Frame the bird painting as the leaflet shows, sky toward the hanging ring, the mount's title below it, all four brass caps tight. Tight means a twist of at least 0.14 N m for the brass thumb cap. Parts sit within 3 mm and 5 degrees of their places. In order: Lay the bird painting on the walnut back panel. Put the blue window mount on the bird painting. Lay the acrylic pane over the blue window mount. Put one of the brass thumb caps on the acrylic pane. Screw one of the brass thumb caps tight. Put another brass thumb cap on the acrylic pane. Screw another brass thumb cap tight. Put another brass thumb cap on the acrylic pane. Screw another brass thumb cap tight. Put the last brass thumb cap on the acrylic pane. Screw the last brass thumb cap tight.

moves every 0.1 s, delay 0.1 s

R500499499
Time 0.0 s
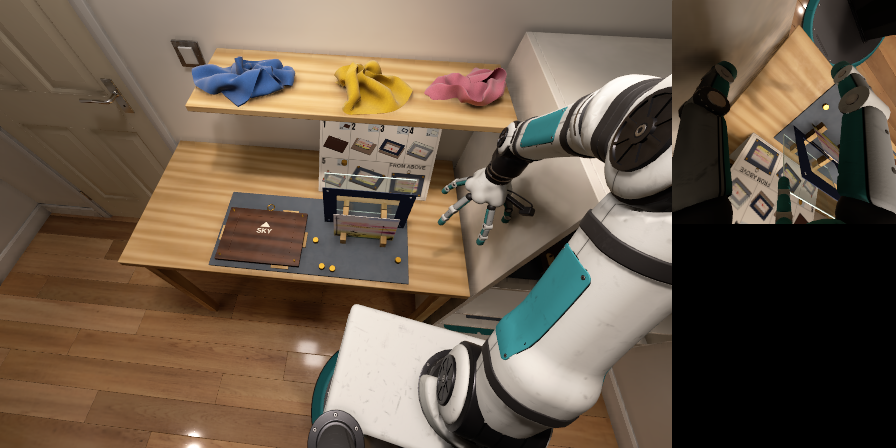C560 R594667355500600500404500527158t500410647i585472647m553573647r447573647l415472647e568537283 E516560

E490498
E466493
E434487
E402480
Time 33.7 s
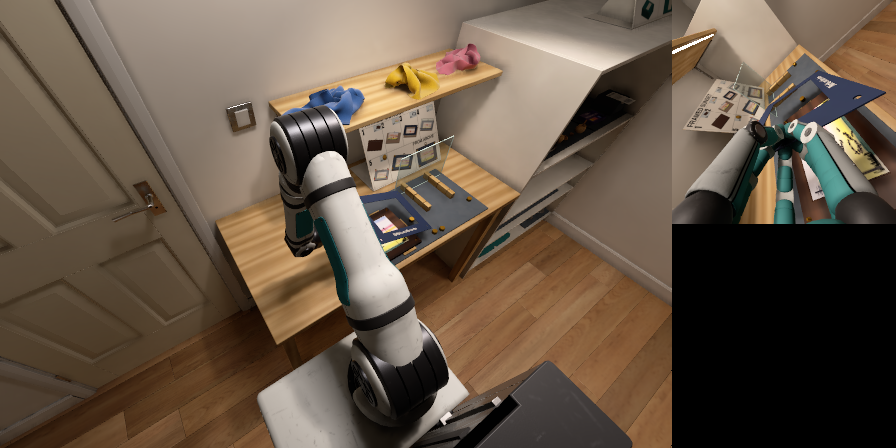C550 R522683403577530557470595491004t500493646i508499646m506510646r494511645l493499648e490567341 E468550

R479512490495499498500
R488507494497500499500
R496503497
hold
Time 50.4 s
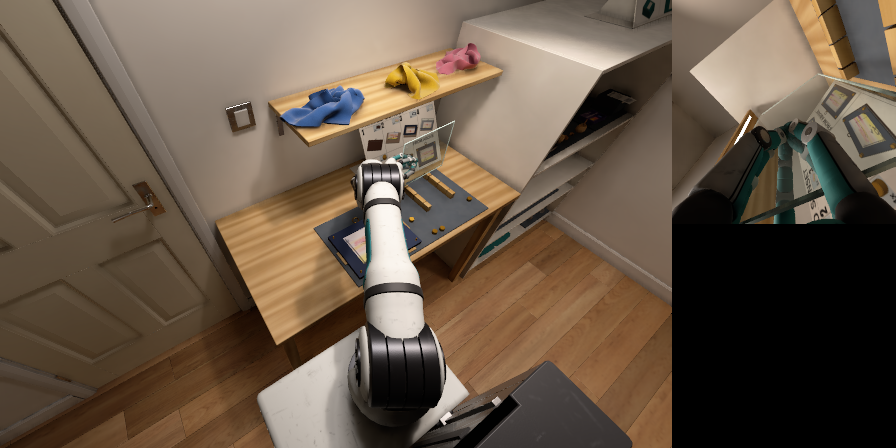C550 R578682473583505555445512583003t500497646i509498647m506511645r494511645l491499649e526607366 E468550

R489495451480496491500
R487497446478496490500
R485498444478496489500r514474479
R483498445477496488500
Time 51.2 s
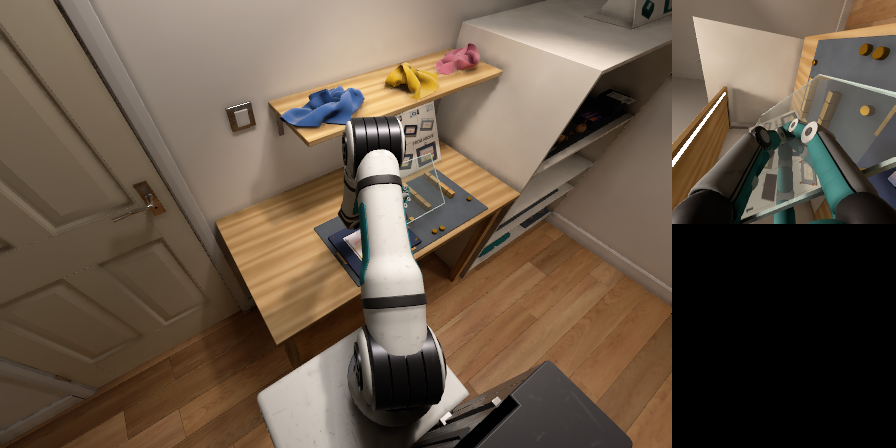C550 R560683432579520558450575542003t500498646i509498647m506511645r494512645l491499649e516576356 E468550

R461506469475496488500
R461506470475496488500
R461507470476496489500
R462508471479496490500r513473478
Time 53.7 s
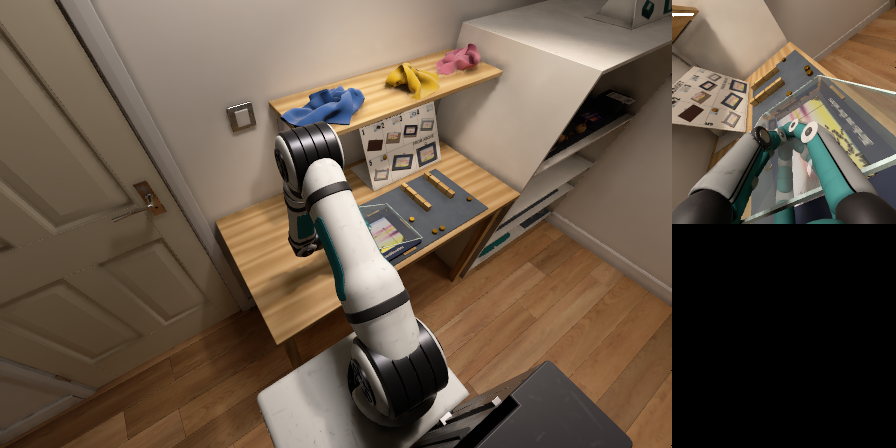C550 R528696407580533551472595483003t500498645i509498647m506511645r494512645l491499649e491578349 E468550

hold
hold
R501500500
R501502501
R500504500m489474481r511472479
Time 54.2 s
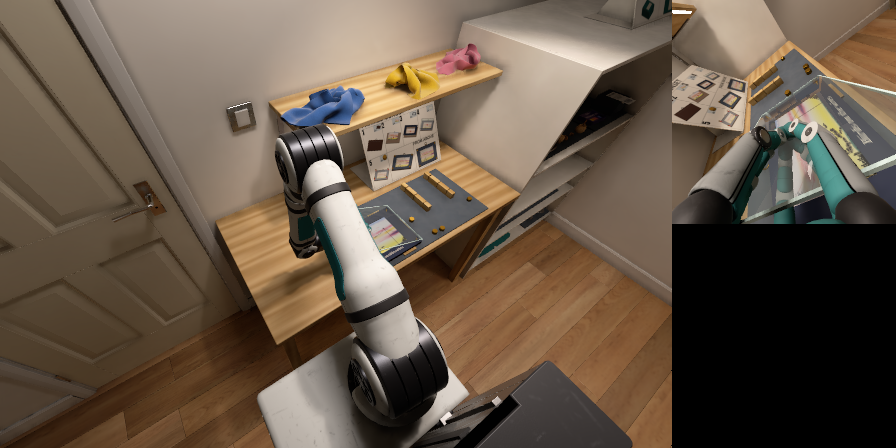C550 R528697407580533551472595483003t500498645i509498647m506511645r494512645l491499649e491579350 E468550

R500505499
R498509498499500500500l537512467
R497514497499500502500
R496520496499500503500i468509473m489475481l536510469
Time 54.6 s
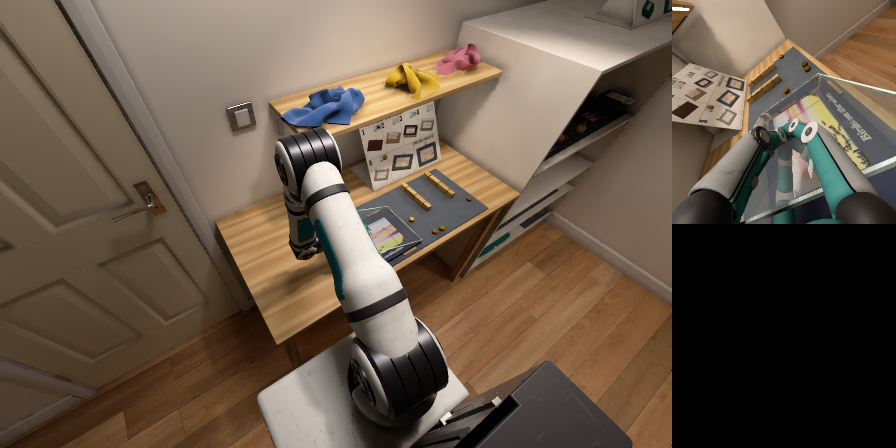C550 R527701407580533551472594482003t500498645i509498647m506511645r494511645l491499649e490583351 E468550

R496523496498499503500
R497520497498499503500l536510470
R499514498498500503500
R501508499
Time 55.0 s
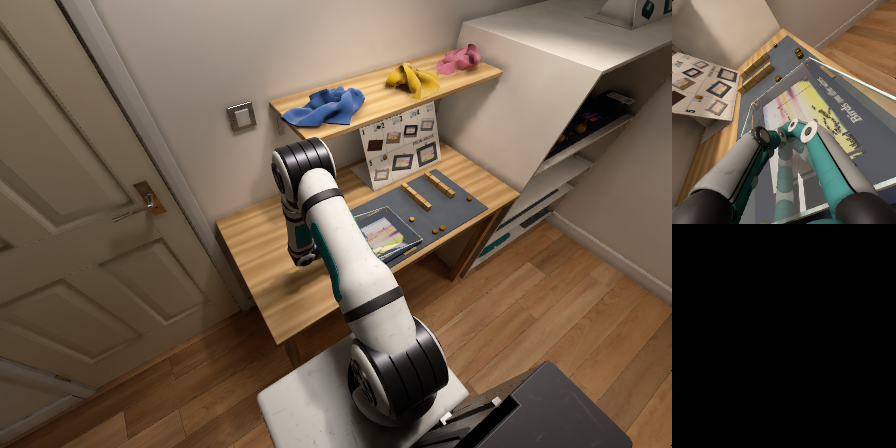C550 R525710406578537550469593481004t500498645i509498647m506512645r494512646l491498649e488589353 E468550

R501502499499500502500
hold
hold
R502500500499500502500t500511493i482505488m494486491r507485490l520506487
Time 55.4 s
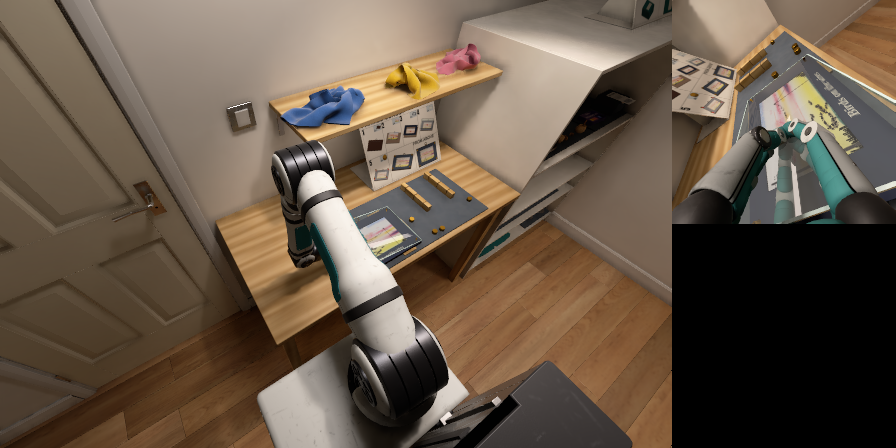C550 R525711406578538550468593480004t500498645i509498647m506512646r493512646l491498649e488589353 E468550

Rt500499500i499500500m500499500r500499500l501500500
Ri501500500m501500500r499500500l499500499
hold
Rt500501499i499500499m501500499r500499499l500500498
Rt500500499i499499499r499500499l500499498
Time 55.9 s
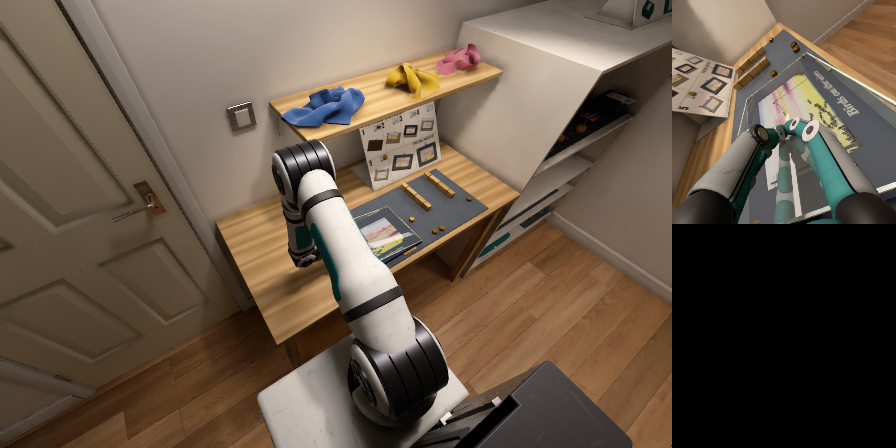C550 R525712406577539550467592480009t500495646i512497648m507515647r493515647l488497650e488588353 E468550

Rt500496499i502498499m503502499r497502499l497498498
Rt500489500i505497499m507506500r493505499l494497498
Rt500486501i507497499m511509500r490509499l493497498
Rt500485501i509497499m513512500r488511499l491497499
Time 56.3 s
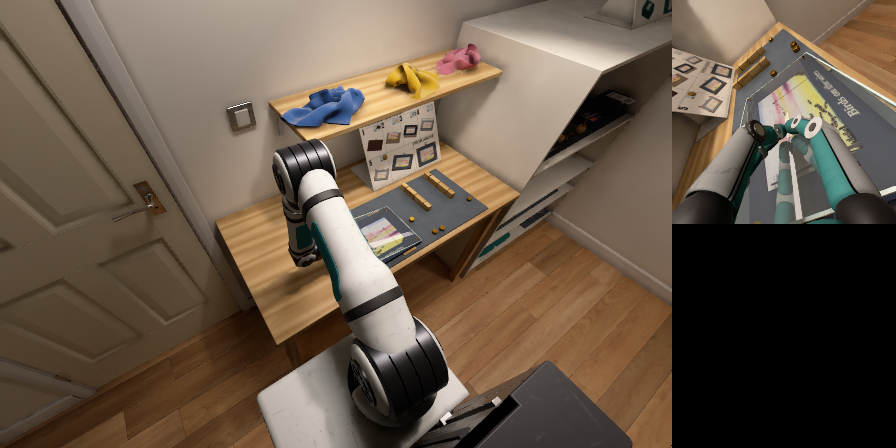C550 R525711406577539550467592479022t500488646i515495647m511519646r489519646l484495647e488588353 E468550

Rt500487501i511496500m513513499r487512499l490496500
Rt500491500i508497500m511512499r489511499
Rr493508500
Rm502502501
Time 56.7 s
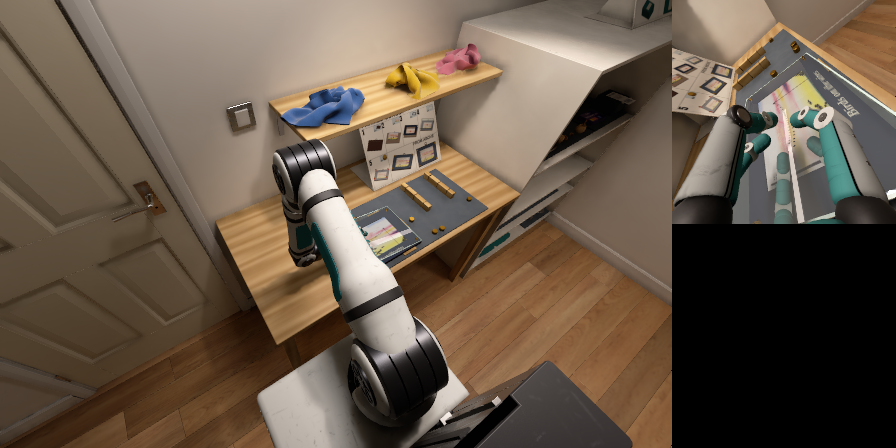C550 R525711406577539550467592480057t500473646i526492647m526533645r475532645l474491647e488588353 E468550

Rm499500501r499501501
Rm498499502r501499501
Rm497499501r502498501
Rm496498501r503497501
Rm496498500r504497501
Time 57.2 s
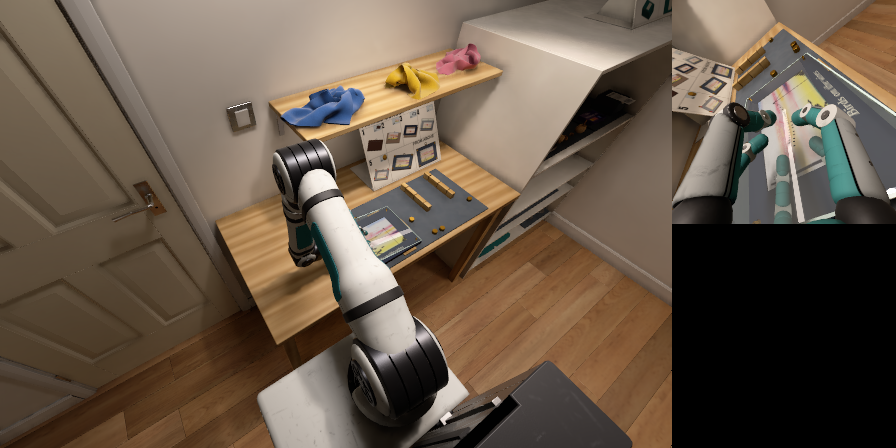C550 R525711406577539550467592479057t500472646i527491647m524532647r475532646l473491647e488588353 E468550

Rm497497500r504497501
Rm498497500r504497501
Rm498498500
Rm500499500r502498500
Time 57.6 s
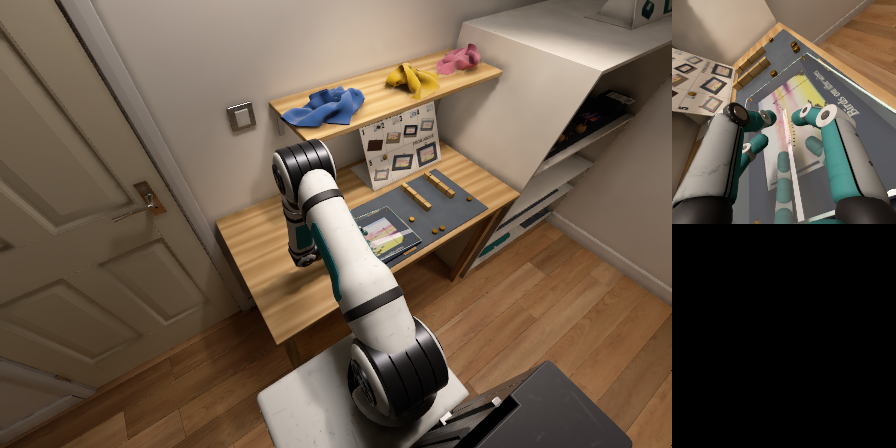C550 R525711406577539550467592480051t500472646i527491647m520529647r479529647l473491647e488588353 E468550

hold
Rr501498499
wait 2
Rr500499500
R499499499
R496500496r499500500
R491500493
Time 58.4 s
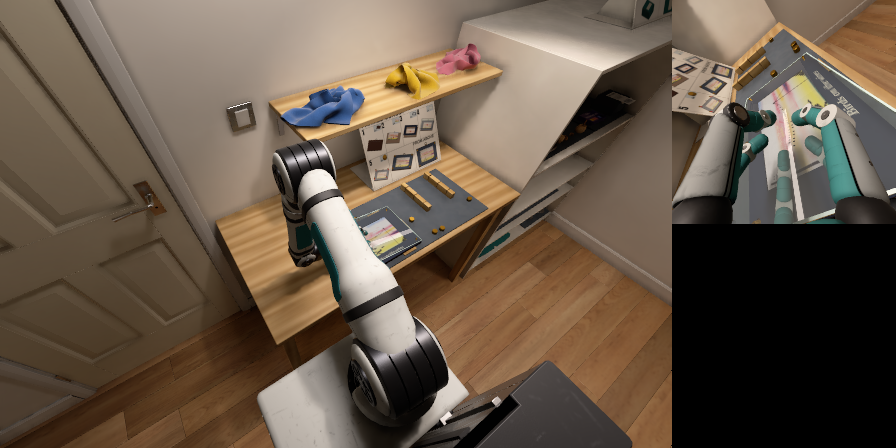C550 R524711406577539550467592480049t500472646i527491647m521529647r480528647l473491647e487588352 E468550

R487500490m499499500r499500500
R484500489498500502500r499500500
R484502489496500505500m499498500
R487503491495500507500m499498500
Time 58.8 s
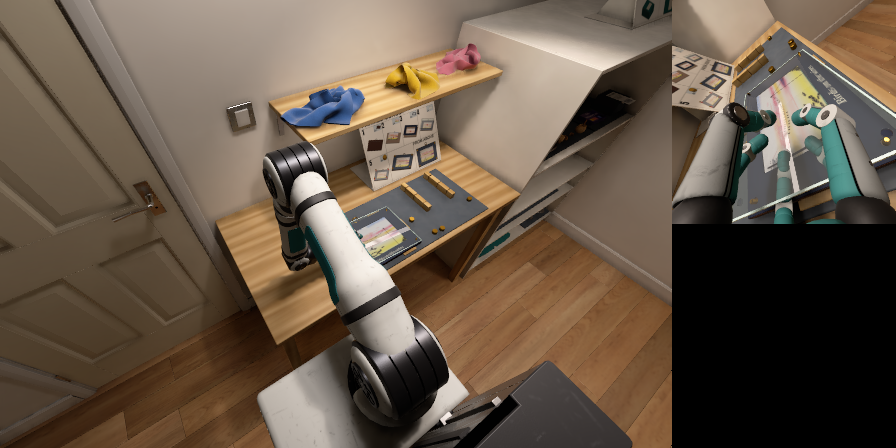C550 R518712401577542549465591478050t500472646i527491647m521529647r479529647l473491647e483587349 E468550

R491503493495500508500
R495502496496500506500m499499499
hold
R500500499
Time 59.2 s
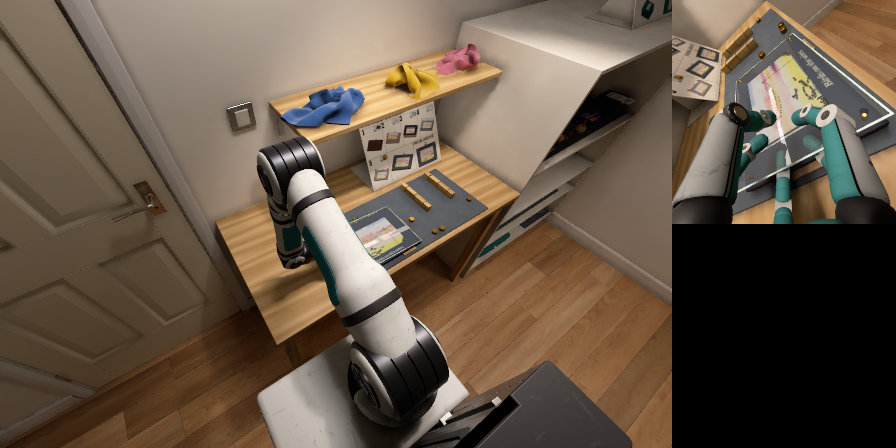C550 R514714399572551546457586472048t500472646i527491647m520527647r479527647l473491647e483583348 E468550

Rm499500500r500502500
hold
Rr500502500
hold
R502499499m500499500r501502500
hold
Rr501502500
R500500499r501502500
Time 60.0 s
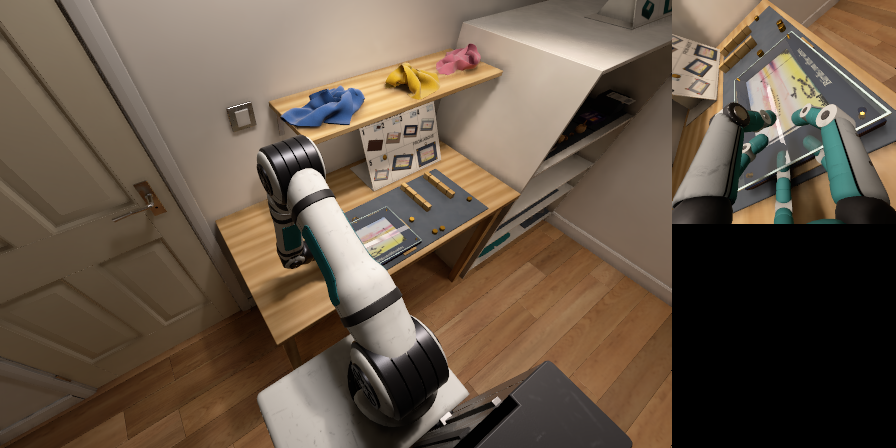C550 R514714399572551546457586472049t500472646i527491647m519528647r479528646l473491647e484583347 E468550

R499500498
R497501496
R494501495
R493501494
